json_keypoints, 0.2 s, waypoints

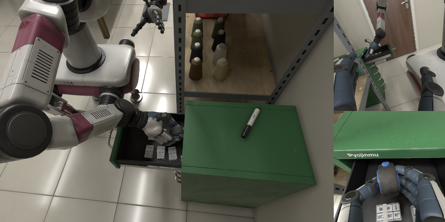R 518 -373 44, 76 7 -65, 8 -100 -1, 27, tips 0 -24 144, 23 19 145, 0 20 146, -23 22 146. L 344 88 154, -12 -99 -7, -92 14 -37, 126, tips 0 76 145, 23 -74 147, 0 -74 147, -23 -74 147. Camera 560 -707 747, -11 52 -85, 99 11 -6
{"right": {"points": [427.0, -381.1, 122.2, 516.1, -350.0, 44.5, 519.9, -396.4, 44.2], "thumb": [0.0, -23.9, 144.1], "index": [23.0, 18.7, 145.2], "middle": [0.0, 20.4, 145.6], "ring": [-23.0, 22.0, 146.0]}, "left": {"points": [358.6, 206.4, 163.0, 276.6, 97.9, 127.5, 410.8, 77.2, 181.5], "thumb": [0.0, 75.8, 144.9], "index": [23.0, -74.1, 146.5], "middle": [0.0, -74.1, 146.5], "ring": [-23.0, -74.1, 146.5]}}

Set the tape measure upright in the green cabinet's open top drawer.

{"right": {"points": [427.1, -381.2, 122.2, 516.1, -349.2, 44.4, 520.0, -397.3, 44.1], "thumb": [0.0, -24.6, 144.0], "index": [23.0, 20.7, 145.2], "middle": [0.0, 22.4, 145.6], "ring": [-23.0, 24.0, 146.0]}, "left": {"points": [358.6, 206.2, 163.1, 276.6, 97.8, 127.5, 410.8, 77.1, 181.6]}}
